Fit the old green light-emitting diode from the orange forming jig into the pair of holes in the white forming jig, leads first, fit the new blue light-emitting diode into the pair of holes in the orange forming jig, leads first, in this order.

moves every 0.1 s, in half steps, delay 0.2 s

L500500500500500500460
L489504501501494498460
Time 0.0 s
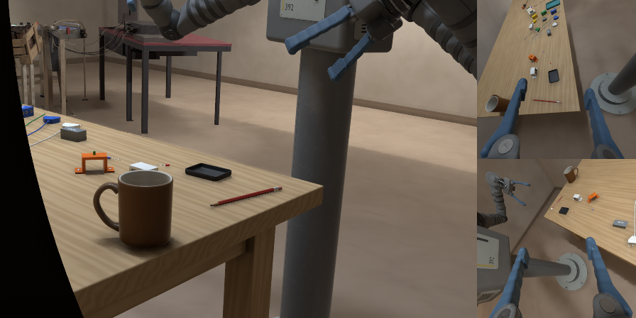C517 R451516644542560432411543483124e452539736 L536540530432567531568541561124e640546539

L470510501504486495460
L443520502505474491500
L417528503509460486500
L391536505508448484460e439500454
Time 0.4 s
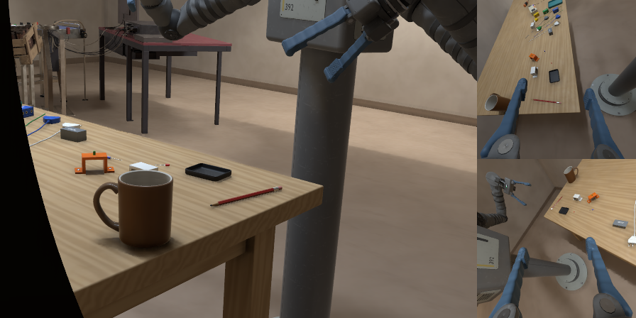C517 R451516644542560432411543483124e452539736 L532541530432568529565538565106e638546538

L376542505513438482460e419496440
L366544508511434483460e399494431
L361546507513432485470e378498434
L361546507512430489500e357510446
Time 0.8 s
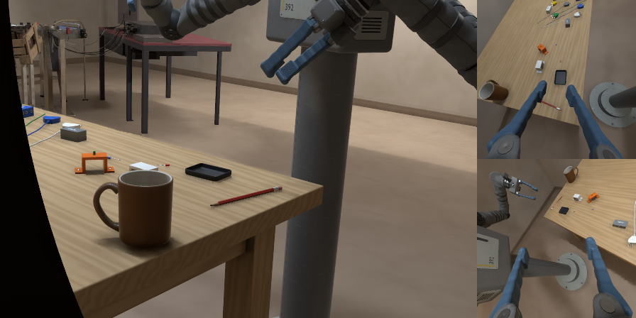C517 R451516644542561432411543483124e452539736 L517547530433573515550529582037e631546532

L359546507512428492500e345512454
L373538508510434498500e359502463
L393530507507446501500e388470459
L415522507503458503500e420430446
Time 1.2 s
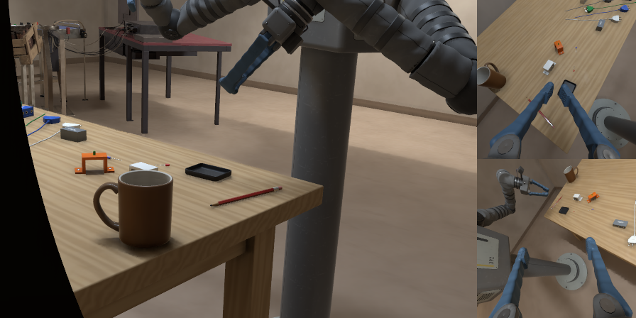C517 R451516644542561433411543483124e452539736 L495555531437578496518520596014e610546522

L428522505503464503500e435396438
L434522504503466503500e436372436
L439522501505468504500e430362444
L440522500506468505500e424358454
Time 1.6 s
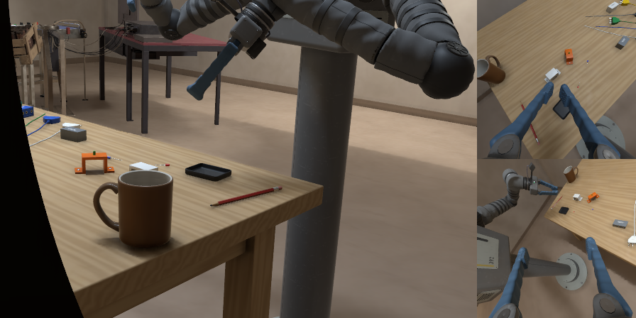C517 R451516644542561432411543483124e452539736 L481559533440578482494518598014e594538514

L442522498505468507500e415360468
L443520497505468507500e406366481
L435522500505466507500e383362499
L423526498504460508500e360362518
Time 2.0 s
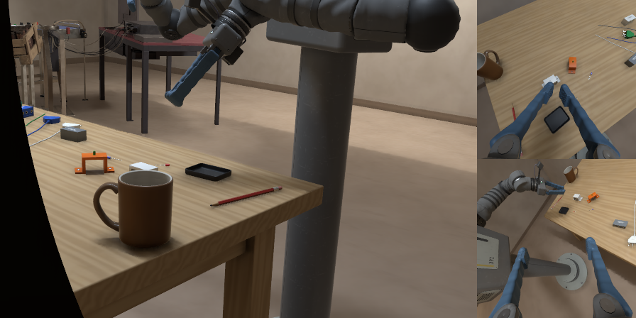C517 R451516644542561432411543483124e452539736 L471562533441577474476515596014e581517506

L410530498502454510500e339376540
L396534499501446514500e321400567
L382538500502440520500e313438589
L374542504502436523500e319478604
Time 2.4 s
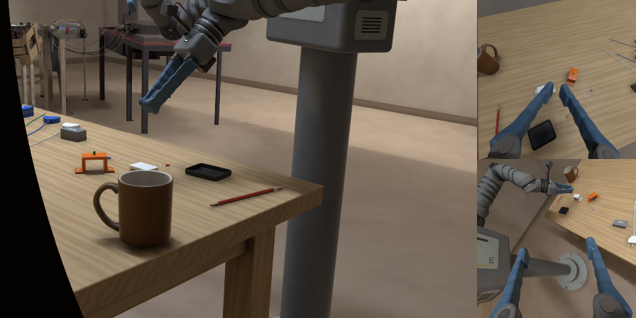C517 R451516644542561432411543483124e452539736 L458567534445574463455511589014e561496508

L377546507501438524500e335508613
L404554508502452520500e372524599
L438564508501468514500e414536574
L469564506
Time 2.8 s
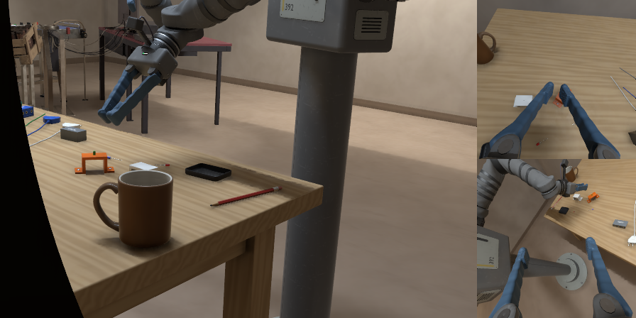C517 R451516644542561432411543483124e452539736 L439573534452569446428504569014e533489522

L487560503
L496540502
hold
L502510501500500500500
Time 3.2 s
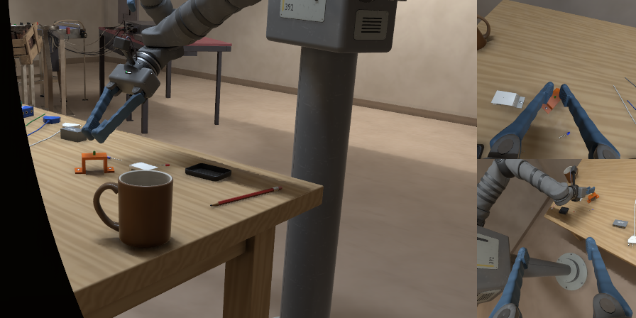C517 R451516644542560432411543483124e452539736 L433583534455567441421500561014e522495532

hold
hold
hold
hold
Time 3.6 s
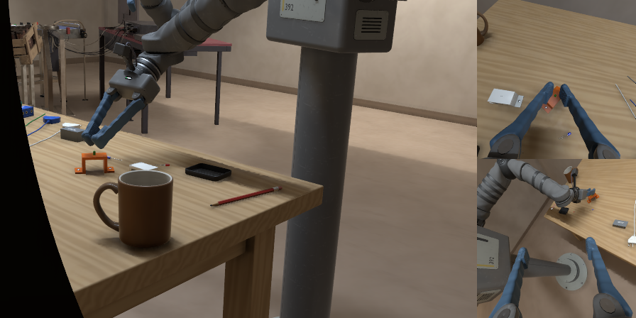C517 R451516644542560432411543483124e452539736 L433585534454567441421500561014e521497532

L500502500500500500495
L500506497
L498510496
L498512496
L497512497e495504506
L498510499
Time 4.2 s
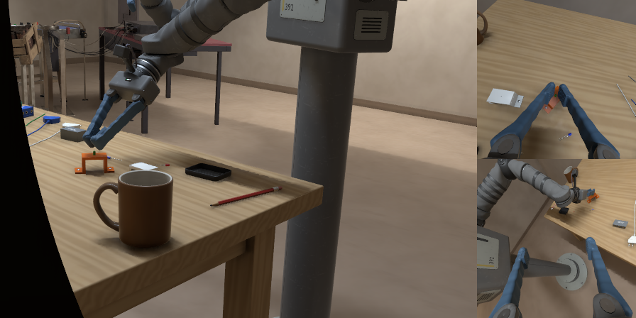C517 R451516644542560432411543483124e452539736 L433586534455567441421500561008e521498532

L497510500
L497508500
L497508500
L498506499
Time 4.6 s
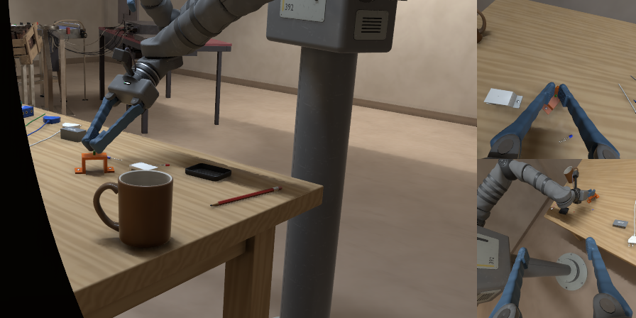C517 R451516644542560432411543483124e452539736 L433587534455567441421500561008e521498533

L498506499
L498506499
L498506499
L498506499
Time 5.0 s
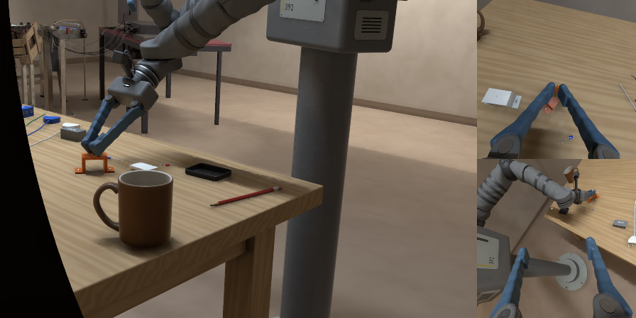C517 R451516644542560432411543483124e452539736 L432588534455567441421500561008e520499533

L500500500
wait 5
L500502500
L500504500
hold
L500506500500500500497
hold
hold
hold
hold
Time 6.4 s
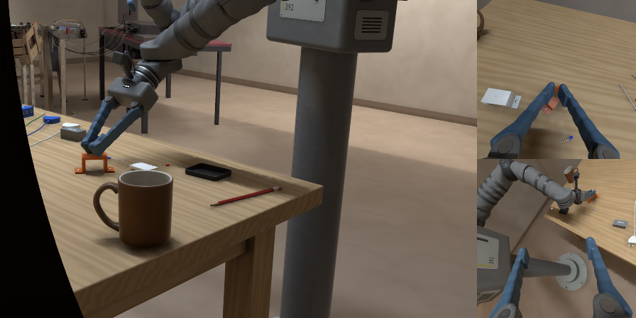C517 R451516644542560432411543483124e452539736 L432589534454567441421500561008e520500533

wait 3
L500494500
L500482500
L500472500
L500464500
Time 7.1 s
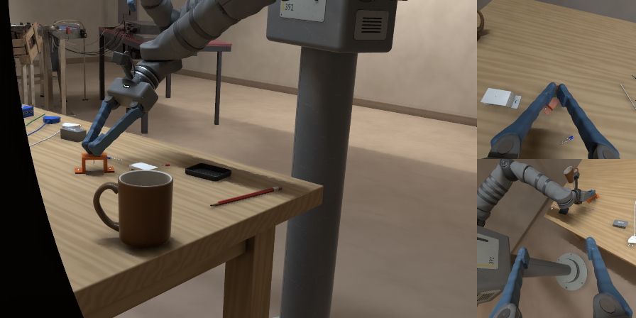C517 R451516644542560432411543483124e452539736 L432589534454567441421500561003e520500533

L500466500e501470498
L500468500
L500478500
hold
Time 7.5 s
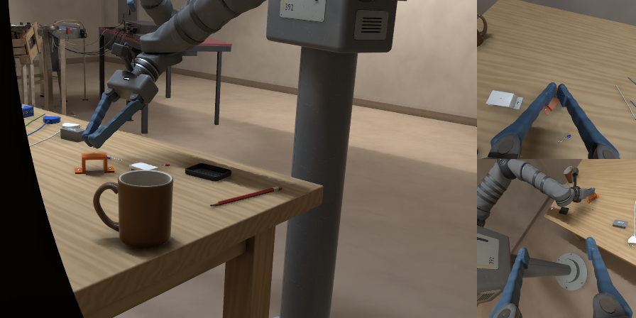C517 R451516644542560432411543483124e452539736 L432584534454567441421500561003e521496533

L500496500
hold
hold
L508498496503508497500
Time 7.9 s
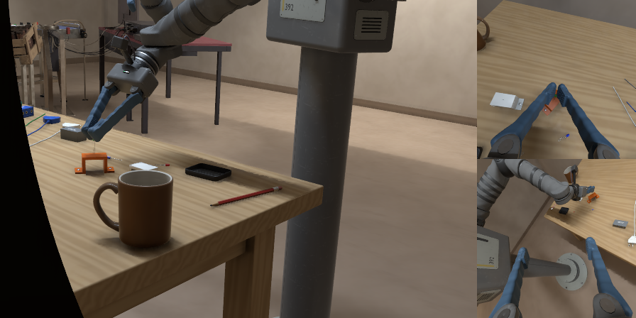C517 R451516644542560432411543483124e452539736 L432581534454567441421500561003e521494532

L518498491504520495500
L531496482506534492500
L542496478508548491500
L552494473508558491500
L558494471506566492500
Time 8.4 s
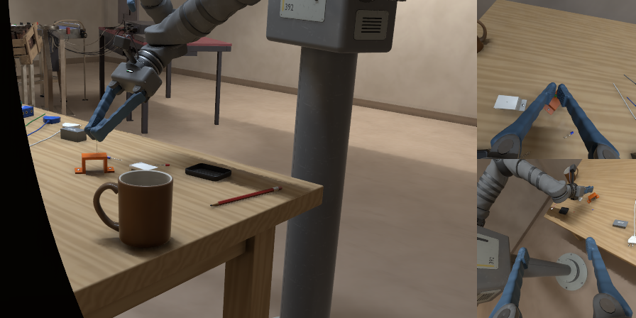C517 R451516644542560432411543483124e452539736 L435581532451569446426501567003e525492528

L561494470505570497500e643486419
L563492472504572501500e651498428
L564492473503572505500e658514436
L566492471501570508500e655526449
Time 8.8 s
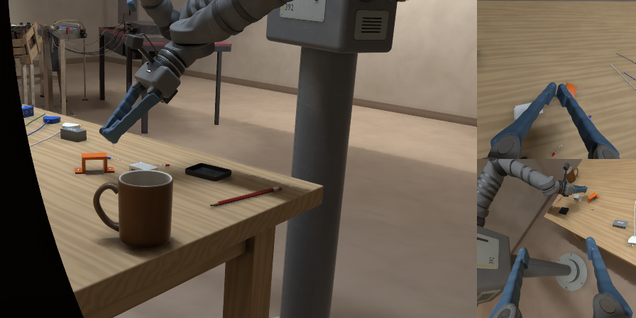C517 R451516644542560432411543483124e452539737 L443580528440573466452501588003e545490515

L560492472500564513500e636522465
L550492474498556514500e607510478
L535504483500540513500e570510488
L523514488499526510500e538514495
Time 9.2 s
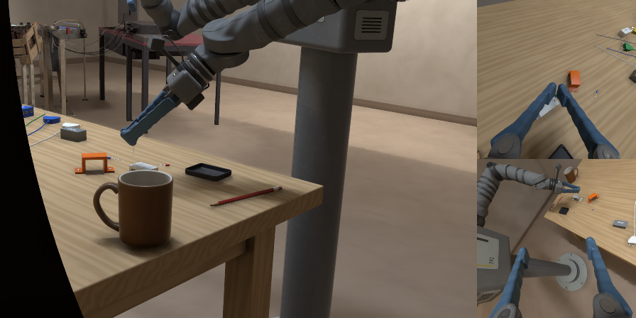C517 R451516644542560432411543483124e452539736 L453579524430571492488500599003e568493506

L511518493e517514499
hold
L501506498
hold
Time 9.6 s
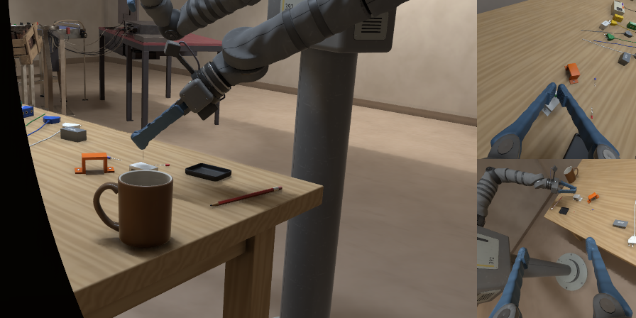C517 R451516644542560432411543483124e452539736 L458580521426567505506500600003e577494504

hold
hold
L500500500494500500500
L500502500489500501500
L500502503483500501500e514536499
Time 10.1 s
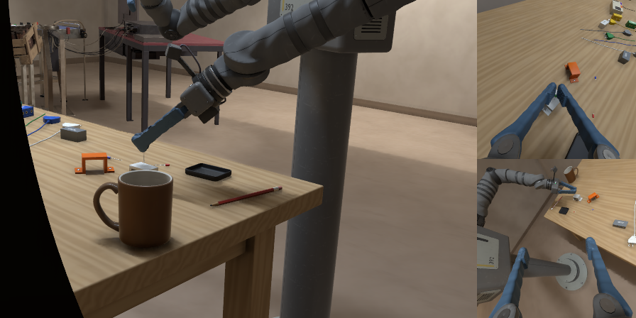C517 R451516644542560432411543483124e452539736 L458581521425566505507500600003e577495504

L500500503479500503500
L500500503480500502500
L500500500482500503500
hold
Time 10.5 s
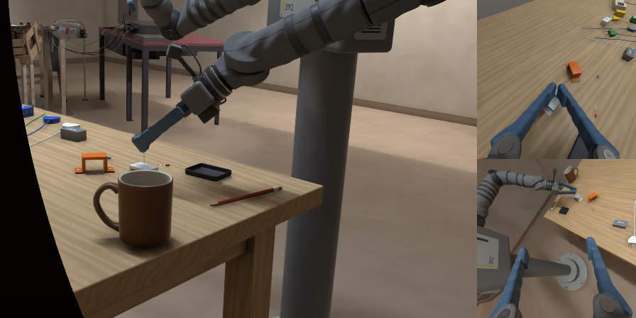C517 R451516644542560432411543483124e452539736 L458581522425566501507507599003e579499504

hold
hold
hold
hold
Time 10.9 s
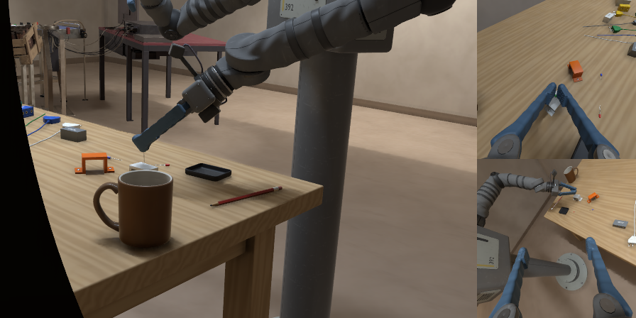C517 R451516644542560432411543483124e452539736 L458581522424565495507515599003e579502504

hold
L500504500
L500506500
hold
L500504500e504512501
Le507514501
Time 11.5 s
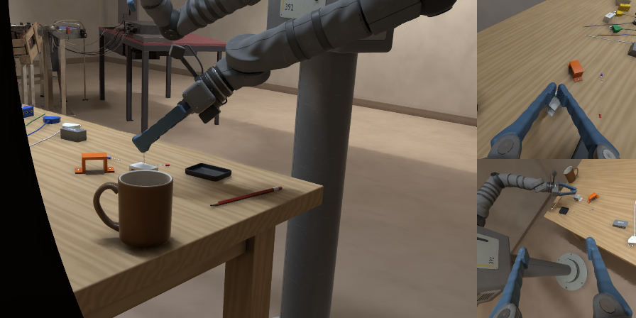C517 R451516644542560432411543483124e452539736 L458582522424565495507515599003e579502504

L500504500
hold
L500504500
hold
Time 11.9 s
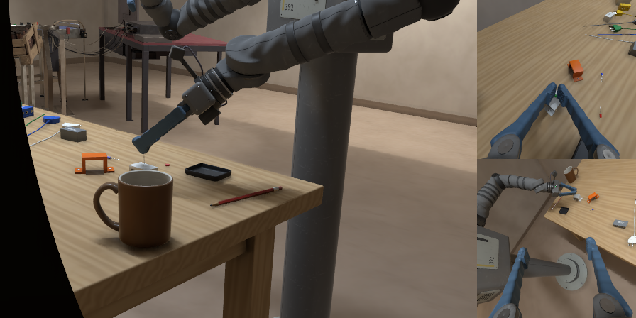C517 R451516644542560432411543483124e452539736 L458582522424565495507515599003e580504504

L500504500
hold
L500504500
hold
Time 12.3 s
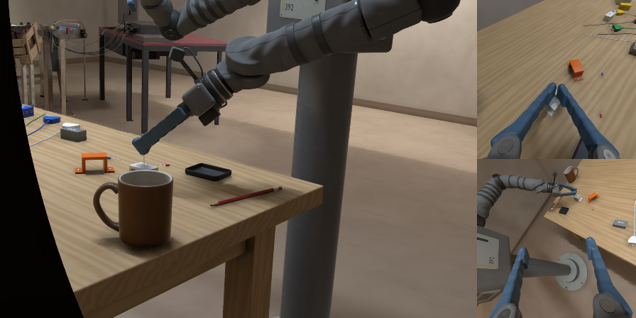C517 R451516644542560432411543483124e452539736 L458583522424565495507515599003e580505504

L500506500
L500508500
L500510500
L500512500
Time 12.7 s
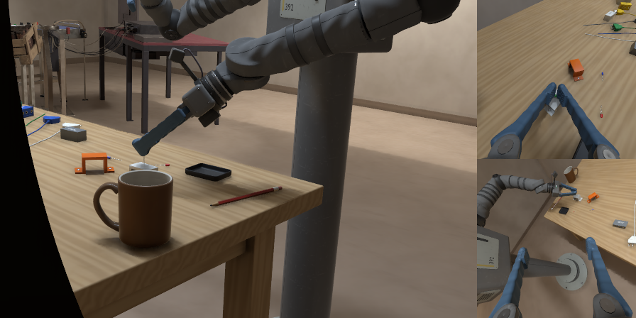C517 R451516644542560432411543483124e452539736 L458583522424565495507515599003e580505505

L500512500
L500512500
L500512500
L500512500502500501500
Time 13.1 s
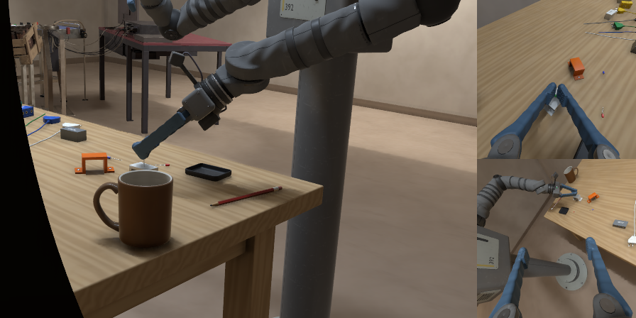C517 R451516644542560432411543483124e452539736 L458585522424565495507515599003e580506505

L500512500e506520502
Le509522502
hold
L500502500
